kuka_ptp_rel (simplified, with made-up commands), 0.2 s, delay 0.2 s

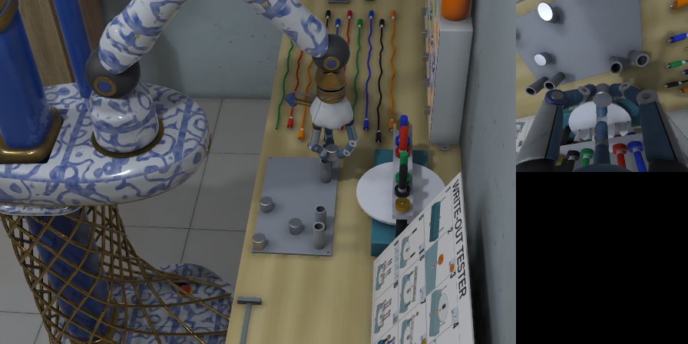R joints 6 32 6 108 -6 41 -38, 505 -11 122, 0 -1 -100, 75 66 -1, 23, tips 0 -18 146, 17 10 146, -17 9 146. Torso joints 574. Base. Camera 544 -1331 1302, -11 72 -68, 99 8 -7

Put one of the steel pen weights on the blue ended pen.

PTP_REL {A1 -0.77, A2 2.45, A3 0.37, A4 -10.75, A5 0.24, A6 8.14, A7 -0.14}
GRIP(7.5)
